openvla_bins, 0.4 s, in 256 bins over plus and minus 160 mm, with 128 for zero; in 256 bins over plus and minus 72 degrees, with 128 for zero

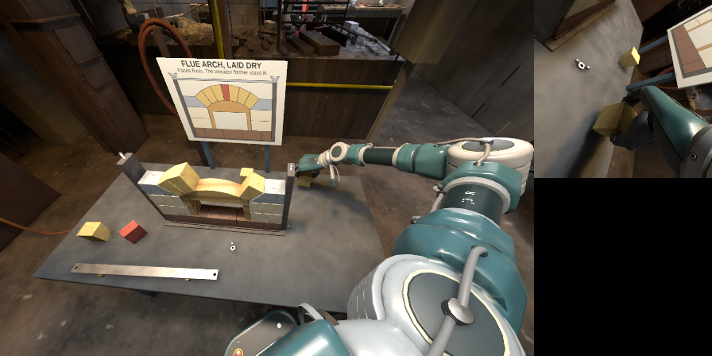R 172 -13 801, 8 37 93, -98 -16 15, 51, tips 15 13 125, 23 78 125, 6 78 125, -10 40 59, -21 41 54. Base. Camera 682, 0 -66 -75

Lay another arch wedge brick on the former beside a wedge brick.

111 82 65 125 136 139 96 128 128 128 129 129 128 128 128 128 128 129 127 128 129 126 128 128 128
